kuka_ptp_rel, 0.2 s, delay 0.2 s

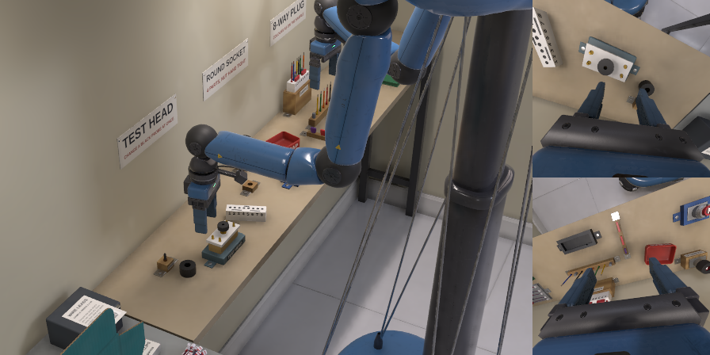R joints 18 13 94 0 -107 -18, 492 -350 201, 0 0 -100, 0 100 0, 94. L joints 13 0 94 0 -94 6, 428 295 110, 0 -1 -100, -32 95 -1, 56. Torso joints 845. Base. Camera -605 1550 1321, 47 -69 -56, -82 -57 0

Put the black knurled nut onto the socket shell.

L: PTP_REL {A1 3.33, A2 1.90, A3 -7.16, A4 -0.08, A5 5.16, A6 -2.32}
